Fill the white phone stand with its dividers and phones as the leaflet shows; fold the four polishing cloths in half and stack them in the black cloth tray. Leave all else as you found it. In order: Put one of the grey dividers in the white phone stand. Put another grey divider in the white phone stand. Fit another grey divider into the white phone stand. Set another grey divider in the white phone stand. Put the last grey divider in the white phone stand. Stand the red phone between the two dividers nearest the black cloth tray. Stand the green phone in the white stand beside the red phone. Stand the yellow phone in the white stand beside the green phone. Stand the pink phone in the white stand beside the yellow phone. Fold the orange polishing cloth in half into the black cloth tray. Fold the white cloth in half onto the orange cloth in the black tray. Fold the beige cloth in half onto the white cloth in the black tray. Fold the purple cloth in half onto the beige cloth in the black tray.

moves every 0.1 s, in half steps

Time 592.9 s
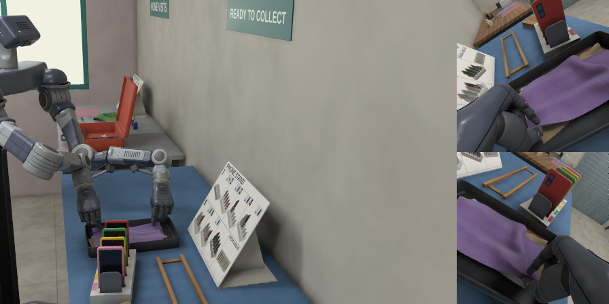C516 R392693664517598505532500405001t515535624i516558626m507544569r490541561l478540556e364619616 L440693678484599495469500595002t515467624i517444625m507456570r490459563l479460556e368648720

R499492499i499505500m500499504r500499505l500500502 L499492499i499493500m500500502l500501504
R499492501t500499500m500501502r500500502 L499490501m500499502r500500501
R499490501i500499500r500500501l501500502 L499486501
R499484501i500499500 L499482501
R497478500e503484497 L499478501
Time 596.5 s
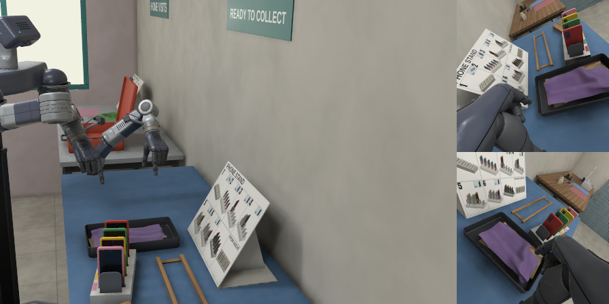C516 R387653683514598510556500417066t515492624i515602625m507544574r490540566l478539560e372580628 L432653711486599491445500583064t515508624i515403626m507456574r490460566l478461560e371653730

Le512518554
Le510516556
Li500495499e512512554
Le510510553
Le512506554
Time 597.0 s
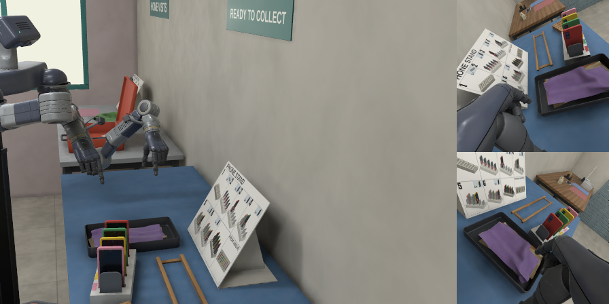C516 R387653683514598510556500417066t515492624i515602625m507544574r490540566l478539560e372580628 L432653711486599491445500583066t515508624i515399625m507456574r490460566l478461560e374657745

Le510502556
Le512500554
Le512498554
Le512494554
Le512490554
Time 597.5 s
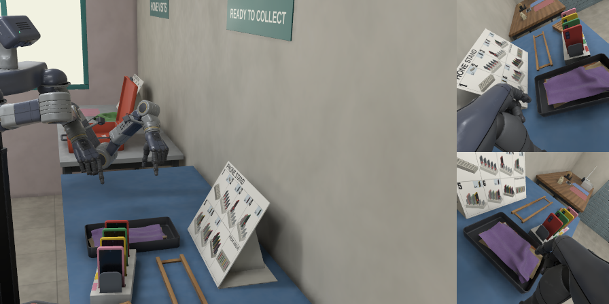C516 R387653683514598510556500417066t515492624i515602625m507544574r490540566l478539560e372580628 L432653711486599491445500583067t515508624i515398625m507456574r490460566l478461560e377656760

L497498500e513486556
Le513482559
Le512480557
Le513476556
Le514470557
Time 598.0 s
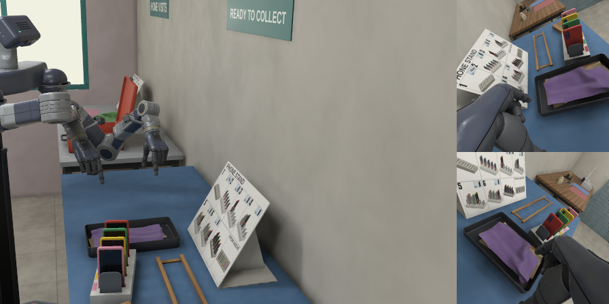C516 R387653683514598510556500417066t515492624i515602625m507544574r490540566l478539560e372580628 L432653711486599491445500583067t515508624i515398625m507456574r490460566l478461560e380651776

Le514466557
Le513460556
R497498500t501498500i501501500 Lt500501500i500499500e512456554
R495494513500494500500t501496499i501503499 L492494524500494500500t500504499i500496499e496474549
R493490525500488500500 L485488549499488501500e477500543
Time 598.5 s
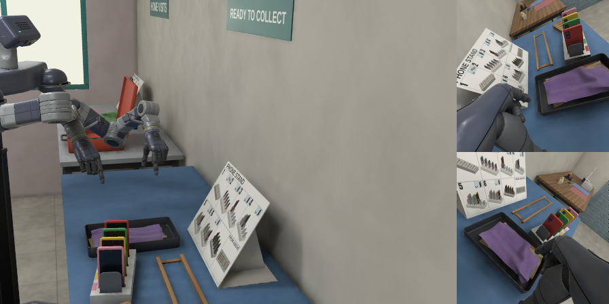C516 R387653683514598510556500417068t515490624i515603625m507544574r490540566l478539560e372580629 L432653711486599491444500583068t515509624i515397625m507456574r490460566l478461560e383642791

R493486534500484500500 L482486563499484501500
R493484536500482500500 L480484567500482500500
R494486532500482500500i500503499 L480486564501484499500
R496488531500484500500 L480486559500484500500
R496488528500486500500 L482488552500486500500
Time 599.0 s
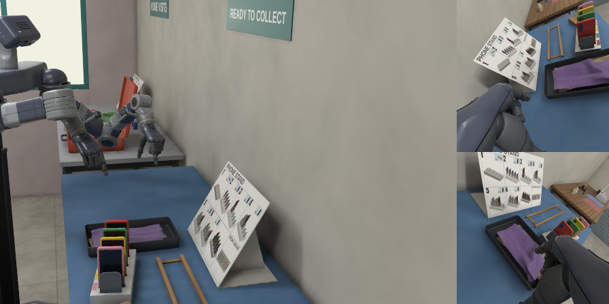C516 R386649693512599512569500428071t515488623i515605624m507544574r490540566l478539560e374579634 L427649730488598488431500572072t515512623i515394624m507456574r490460566l478461560e373646800

R496490525501488499500 L484490547500488500500
R498490521501490499500e501490513 L485490540501490501500
R496492517500490500500 L486492532501492501500
R497494514500492500500 L489494524500494500500
R498496510 L492496518500494500500e491498514
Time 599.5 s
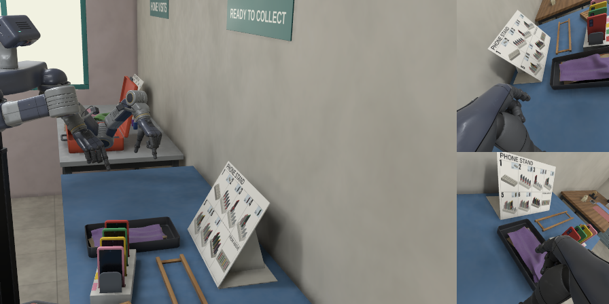C516 R386647699511598513576500435072t515488623i515606624m507544574r490540566l478539560e375577637 L423647740489598487424500565072t515512623i515394624m507456574r490460566l478461560e367647804

R498498504500498500500 L495496510e497496511
hold
hold
hold
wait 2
R497500497 L497498497
